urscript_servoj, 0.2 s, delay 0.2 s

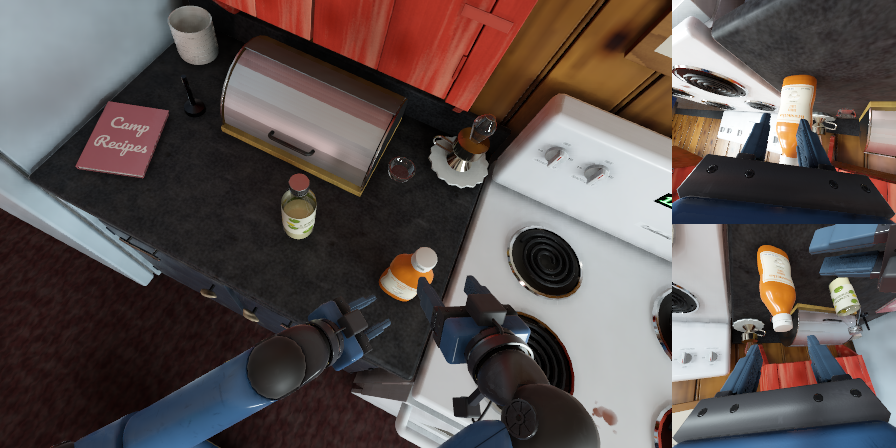R joints 17 48 88 33 -98 -30, 741 -294 267, 65 36 -67, -49 87 0, 64. L joints -37 40 72 -3 -57 3, 691 -226 132, 69 -46 -56, 55 83 0, 38. Torso joints 670. Camera 531 -156 756, 41 10 -90, 44 -89 10
servoj([0.2988, 0.8447, 1.5415, 0.5735, -1.7059, -0.5267]) # right
rq_move(82) # right
servoj([-0.6374, 0.7016, 1.2606, -0.0495, -0.9914, 0.0547]) # left
rq_move(152) # left
set_torso([0.670])

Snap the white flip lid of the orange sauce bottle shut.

servoj([0.3070, 0.8475, 1.5389, 0.5898, -1.7152, -0.5288]) # right
rq_move(1) # right
servoj([-0.6376, 0.7041, 1.2575, -0.0500, -0.9914, 0.0548]) # left
rq_move(1) # left
